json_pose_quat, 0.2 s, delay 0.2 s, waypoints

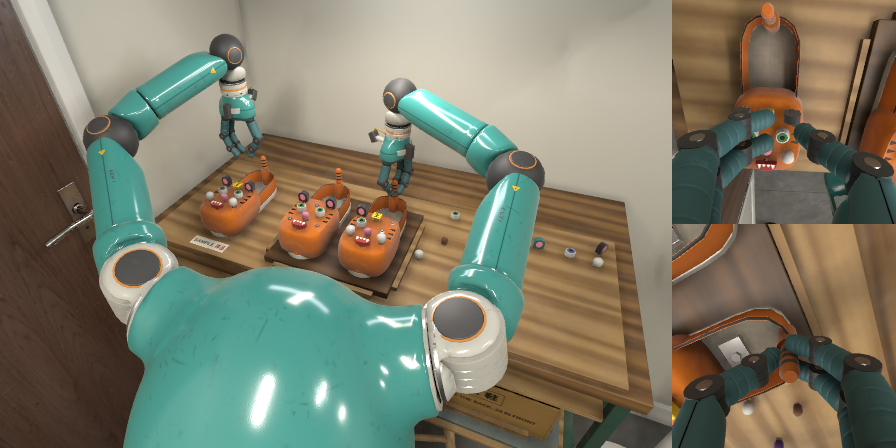R 582 -87 110, 0 0 -100, 84 -54 0, 1, tips 0 -9 144, 12 9 145, -12 9 146. L 565 283 188, 0 1 -100, -19 -98 -1, 16, tips 0 17 146, 12 -16 147, -12 -16 146. Base. Camera -271 -163 678, 76 20 -62, 23 -97 -3
{"right": {"position": [0.582, -0.087, 0.110], "rotation": [0.000, -0.877, -0.481, -0.003], "gripper": 0.001, "thumb": [0.000, -0.009, 0.144], "index": [0.012, 0.009, 0.145], "middle": [-0.012, 0.009, 0.146]}, "left": {"position": [0.565, 0.283, 0.188], "rotation": [0.003, -0.996, 0.094, 0.001], "gripper": 0.016, "thumb": [0.000, 0.017, 0.146], "index": [0.012, -0.016, 0.147], "middle": [-0.012, -0.016, 0.146]}, "base": [0.000, 0.000, 0.000]}

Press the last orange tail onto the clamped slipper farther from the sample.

{"right": {"position": [0.583, -0.087, 0.102], "rotation": [0.002, -0.878, -0.479, 0.002], "gripper": 0.000, "thumb": [0.000, 0.002, 0.139], "index": [0.012, 0.001, 0.142], "middle": [-0.012, 0.000, 0.142]}, "left": {"position": [0.566, 0.283, 0.187], "rotation": [0.000, -0.995, 0.098, 0.002], "gripper": 0.015}}
